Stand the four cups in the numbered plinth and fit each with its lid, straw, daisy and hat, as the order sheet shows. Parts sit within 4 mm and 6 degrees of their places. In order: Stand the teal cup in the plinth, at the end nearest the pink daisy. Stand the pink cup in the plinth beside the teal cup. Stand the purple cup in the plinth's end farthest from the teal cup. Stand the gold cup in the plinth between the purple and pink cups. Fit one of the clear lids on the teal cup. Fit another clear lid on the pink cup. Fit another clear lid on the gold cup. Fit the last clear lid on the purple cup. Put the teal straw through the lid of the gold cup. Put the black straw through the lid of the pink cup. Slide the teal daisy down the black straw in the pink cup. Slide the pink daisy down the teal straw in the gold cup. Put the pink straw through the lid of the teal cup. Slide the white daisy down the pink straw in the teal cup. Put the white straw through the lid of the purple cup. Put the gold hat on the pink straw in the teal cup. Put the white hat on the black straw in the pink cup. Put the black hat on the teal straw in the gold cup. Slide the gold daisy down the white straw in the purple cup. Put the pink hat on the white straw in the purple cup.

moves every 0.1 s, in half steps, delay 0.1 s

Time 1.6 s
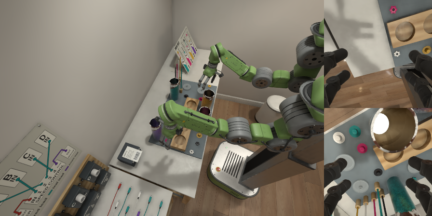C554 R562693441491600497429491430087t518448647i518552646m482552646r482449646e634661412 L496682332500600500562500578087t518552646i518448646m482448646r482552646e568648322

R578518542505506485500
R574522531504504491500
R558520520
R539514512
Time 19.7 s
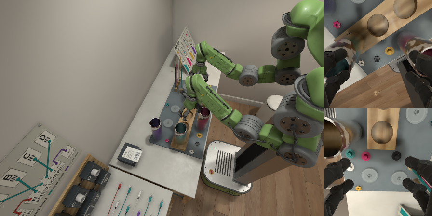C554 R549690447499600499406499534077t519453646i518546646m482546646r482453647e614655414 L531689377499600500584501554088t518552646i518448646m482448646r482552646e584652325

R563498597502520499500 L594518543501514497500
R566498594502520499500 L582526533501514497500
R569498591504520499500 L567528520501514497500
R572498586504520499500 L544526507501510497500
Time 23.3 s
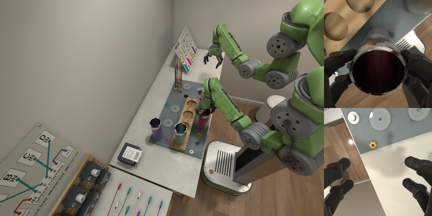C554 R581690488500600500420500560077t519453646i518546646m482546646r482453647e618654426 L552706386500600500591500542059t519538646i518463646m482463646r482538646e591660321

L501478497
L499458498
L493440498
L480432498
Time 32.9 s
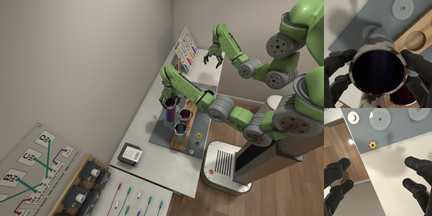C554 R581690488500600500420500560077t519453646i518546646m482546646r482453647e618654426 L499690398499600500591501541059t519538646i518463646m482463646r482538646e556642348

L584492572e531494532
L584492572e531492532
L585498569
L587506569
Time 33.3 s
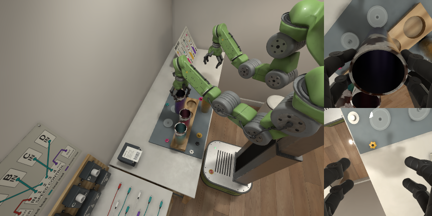C554 R581690488500600500420500560077t519453646i518546646m482546646r482453647e618654426 L516689414499600500591501541059t519538646i518463646m482463646r482538646e563642354

L584510565
L573516556
L560516544
L543512528
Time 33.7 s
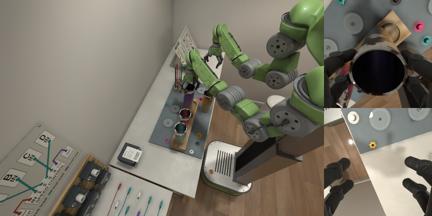C554 R581690488500600500420500560077t519453646i518546646m482546646r482453647e618654426 L533692428500600499591501541059t519538646i518463646m482463646r482538646e570641361

L526506517
Lt499480496i501532491m501530492r501469492
L504498499i501532491m501530492r501469492
Li501532491m501530492r501469492
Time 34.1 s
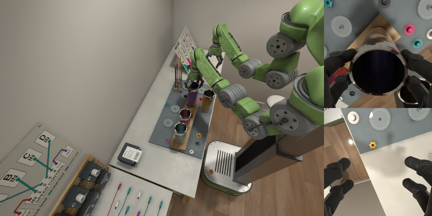C554 R581690488500600500420500560077t519453646i518546646m482546646r482453647e618654425 L539694433500600500591500541059t519538646i518463646m482463646r482538646e572641364

Li501532491m501530492r501469492
Li501532491m501530492r501469492
Li501532491m501530492r501469492
L503496497i501532491m501530492r501469492
Li501532491m501530492r501469492
Li501532491m501530492r501469492
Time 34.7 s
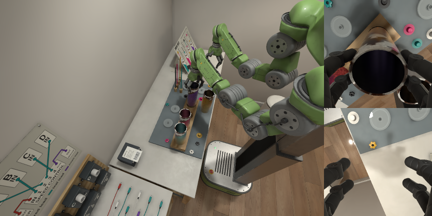C554 R581690488500600500420500560077t519453646i518546646m482546646r482453647e618654426 L539694433500600500591500541059t519538646i518463646m482463646r482538646e572641363

L501496496i502532491m502530492r502469492
Li502532491m502530492r502469492
Li502532491m502530492r502469492
L501500497i502532491m502530492r502469492
L501504497i502532491m502530492r502469492
L501512497i502532491m502530492r502469492
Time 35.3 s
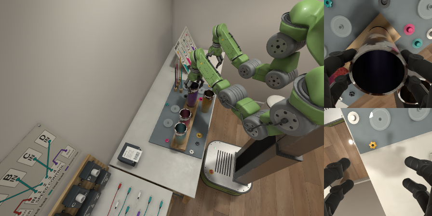C554 R581690488500600500420500560077t519453646i518546646m482546646r482453647e618654426 L539695433500600500591500541059t519538646i518463646m482463646r482538646e572641363

L501520496i502532491m502530492r502469492
L501526496i502532491m502530492r502469492
L501526496i502532491m502530492r502469492
L501524497i502532491m502530492r502469492
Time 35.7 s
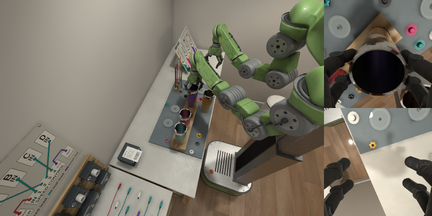C554 R581690488500600500420500560077t519453646i518546646m482546646r482453647e618654426 L539700433500600500591500541059t519538646i518463646m482463646r482538646e572644363

L501516497i502532491m502530492r502469492e501514502
L501508497i502532491m502530492r502469492
Li502532491m502530492r502469492
Li502532491m502530492r502469492
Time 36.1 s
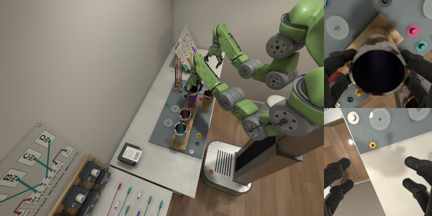C554 R581690488500600500420500560077t519453646i518546646m482546646r482453647e618654426 L539703433500600500591500541059t519538646i518463646m482463646r482538646e572646363

Li502532491m502530492r502469492
Li502532491m502530492r502469492
L503498497t499490498i501516497m501516497r501484497
L503500497t500501500i500501500m500501500r500499500
Li500499500m500499500r500501500
Lt500501500i500499500m500499500r500501500
Lt500501500i500498500m500498500r500501500
Lt500502500i500498500m500498500r500502500
Lt500509500i500491500m500491500r500509500
Lt500512500i500488500m500487500r500512500
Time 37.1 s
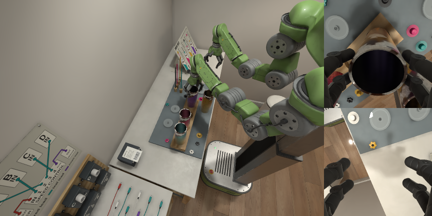C554 R581690488500600500420500560077t519453646i518546646m482546646r482453647e618654426 L539703433500600500591500541067t519542646i518459647m482459646r482541646e572646363

Lt500509500i500490500m500490500r500510500
Li500495500r500505500
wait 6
L501496497
hold
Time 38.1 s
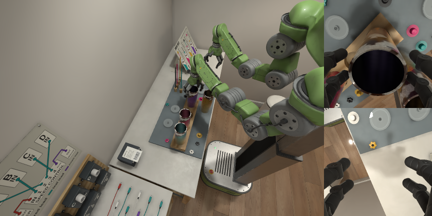C554 R581690488500600500420500560077t519453646i518546646m482546646r482453647e618654426 L539703433500600500591500541088t519552646i518448647m482448646r482552646e572646363

L501490497
L501482496
L503468495
L506456494
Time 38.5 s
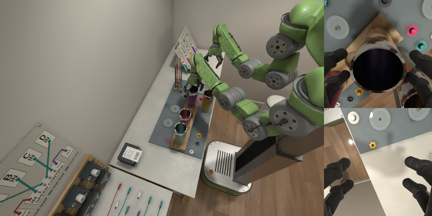C554 R581690488500600500420500560077t519453646i518546646m482546646r482453647e618654426 L539701433500600500591500541088t519552646i518448647m482448646r482552646e572644363

L520452485
L542454468
L567466453
L584486441e545514444
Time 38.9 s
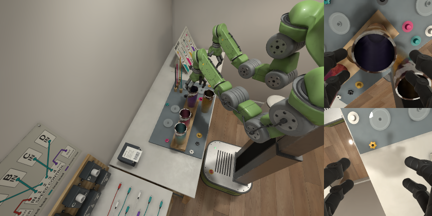C554 R581690488500600500420500560077t519453646i518546646m482546646r482453647e618654426 L543693430499600501591500541088t519552646i518448647m482448646r482552646e575642360

L584508441e545524444
L568528451e535526451
L547534464e523522465
L528530476
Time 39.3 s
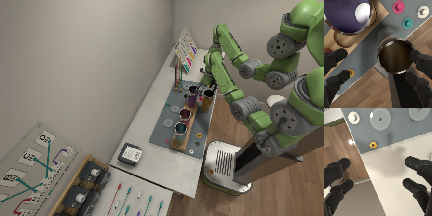C554 R582689488500600500420500560077t519453646i518546646m482546646r482453647e618654426 L559693419499600501591501541088t519552646i518448647m482448646r482552646e584647347

L513518487
hold
hold
hold
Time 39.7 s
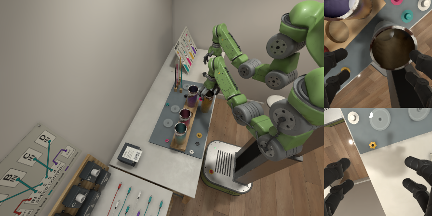C554 R581690488500600500420500560077t519453646i518546646m482546646r482453647e618654426 L562697416500600500591500541088t519552646i518448647m482448646r482552646e586649344

L508494498
L511490501
L515486508
L516484518
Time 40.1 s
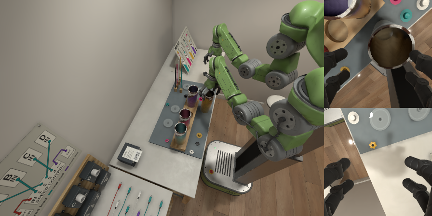C554 R581690488500600500420500560077t519453646i518546646m482546646r482453647e618654426 L564696417500600500591500541088t519552646i518448647m482448646r482552646e586648344

L513494527
L507508529
L502514518500498500500
L501512508
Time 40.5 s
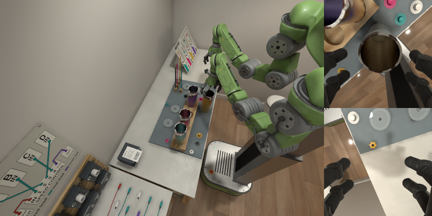C554 R581690488500600500420500560077t519453646i518546646m482546646r482453647e618654426 L566696423500600499591500541088t519552646i518448647m482448646r482552646e586647350

L500506500
hold
hold
hold
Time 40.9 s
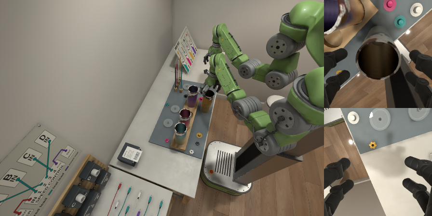C554 R581690488500600500420500560077t519453646i518546646m482546646r482453647e618654426 L566698423500600499591500542088t519552646i518448647m482448646r482552646e586647350

L501524497t500494500i500502500m500503500r500497500
L501546497t500488500i500508500m500509500r500491500
L501544497t500486500i500512500m500512500r500488500
L501526497t500492500i500512500m500512500r500488500
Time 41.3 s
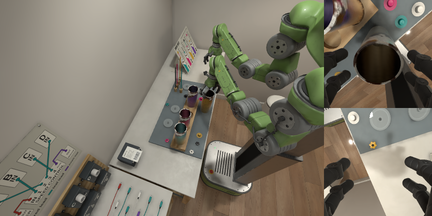C554 R581690488500600500420500560077t519453646i518546646m482546646r482453647e618654426 L566702423500600499591500542080t519547646i518450647m482451646r482549646e586650350

L503512497t500496500i500511500m500505500r500495500
L503504495t500510500i500505500m500505500r500495500
Lt500497500i500505500m500506500r500494500
Lt500487498i500517497m500518497r500482497
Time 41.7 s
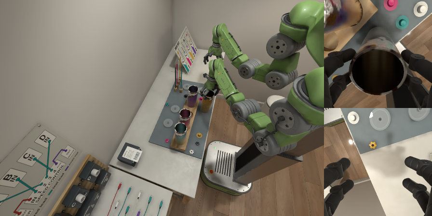C554 R581690488500600500420500560077t519453646i518546646m482546646r482453647e618654426 L566706423500600500591500542064t519541647i518461647m482460646r482540646e586651349

Lt500476496i500528493m500528493r500471493
Lt499478495i500532491m500531491r500467491
Lm500531492r500468492
hold
hold
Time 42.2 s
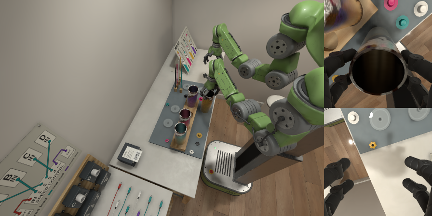C554 R581690488500600500420500560077t519453646i518546646m482546646r482453647e618654426 L566706423500600500591500542060t519538646i518462646m482463646r482538646e586651349

L501488497
L501478496
L496460489
L490448474e498484486
L473442454e493486473
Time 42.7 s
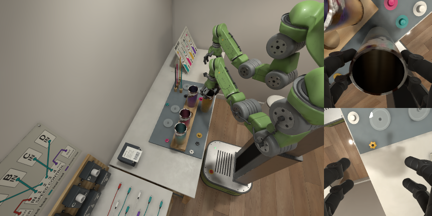C554 R581690488500600500420500560077t519453646i518546646m482546646r482453647e618654426 L566702422500600500591500542060t519538646i518462646m482463646r482538646e586650348

L455446439e491488465
L432458438
L415472445
L403488460
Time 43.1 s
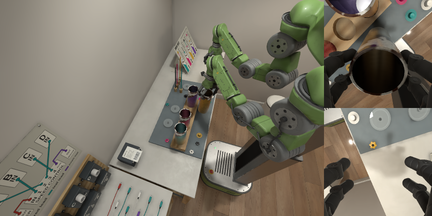C554 R581690488500600500420500560077t519453646i518546646m482546646r482453647e618654426 L554692411500600500591500542060t519538646i518462646m482463646r482538646e583647341

L404500474
L415510490
L430512499
L454510502
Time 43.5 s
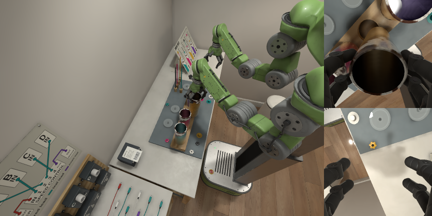C554 R581690488500600500420500560077t519453646i518546646m482546646r482453647e618654426 L537692406501600500591500542060t519538646i518462646m482463646r482538646e577647343

L473506500
L489500499
hold
hold
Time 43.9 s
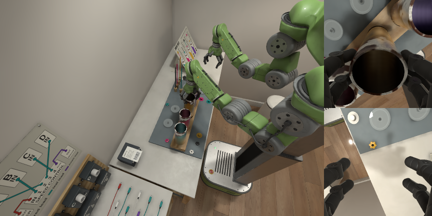C554 R581690488500600500420500560077t519453646i518546646m482546646r482453647e618654426 L529694407500600499591500542060t519538646i518462646m482463646r482538646e573647345

hold
L502504499
L502512499
L501520497
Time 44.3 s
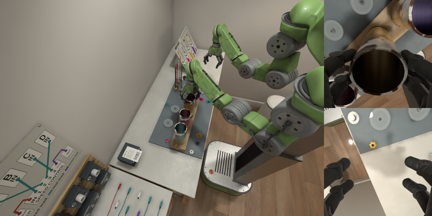C554 R581690488500600500420500560077t519453646i518546646m482546646r482453647e618654426 L530694407500600500591500542060t519538646i518462646m482463646r482538646e573647345

L503522497
Re498498501 L503526495e499524498
L501526497
L501520497
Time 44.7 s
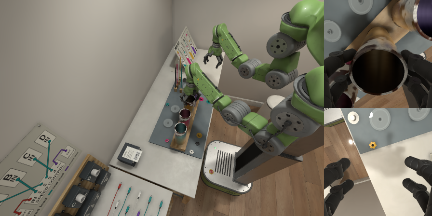C554 R581690488500600500420500560077t519453646i518546646m482546646r482453647e618654426 L530700407500600500591500542060t519538646i518462646m482463646r482538646e573650345

L501510497
L503506497
L501500497
hold
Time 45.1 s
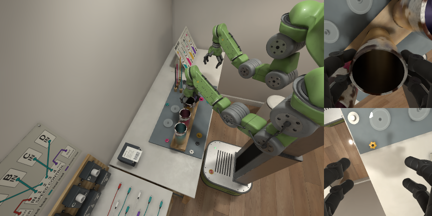C554 R581690488500600500420500560077t519453646i518546646m482546646r482453647e618654426 L530703407500600500591500542060t519538646i518462646m482463646r482538646e574653345

hold
L501500497t500490499i500516498m500516498r500484498
Lt500499500i500501500m500501500r500499500
Lt500501500i500499500m500499500r500501500
Lt500501500i500499500m500499500r500501500
Lt500502500i500499500m500499500r500502500
Lt500503500i500498500m500498500r500502500
L501500497t500509500i500491500m500491500r500509500
Lt500513500i500486500m500484500r500513500
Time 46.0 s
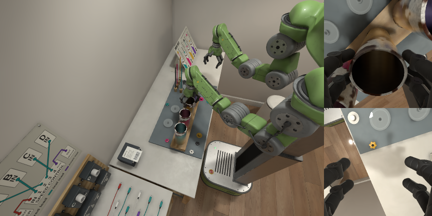C554 R581690488500600500420500560077t519453646i518546646m482546646r482453647e618654426 L530704407500600500591500542070t519544646i518458647m482458646r482543646e574653345

Li500487500m500486500r500512500
Lm500492500
Li500497500m500498500
hold
hold
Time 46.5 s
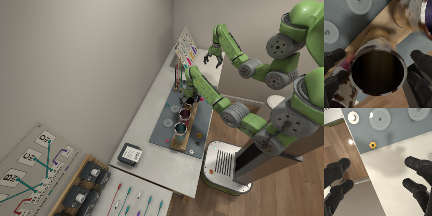C554 R581690488500600500420500560077t519453646i518546646m482546646r482453647e618654426 L530704407500600500591500542093t519554646i518445647m482445647r482554646e574653345

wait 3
L501496497
hold
L501490497
L501482497
L499468496
